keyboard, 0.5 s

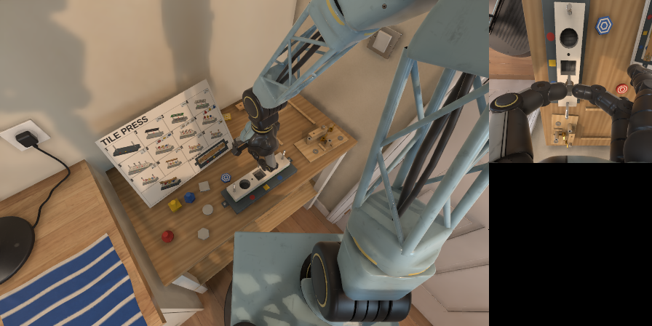R 48 685 429, 0 100 2, -58 -1 81, 6, tips 0 -17 158, 30 95 176, 0 12 160, -30 95 176. Base. Head 1 59. Camera 1646, 0 85 52, 100 0 0

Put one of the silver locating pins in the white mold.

> a17 f39 s15 x6
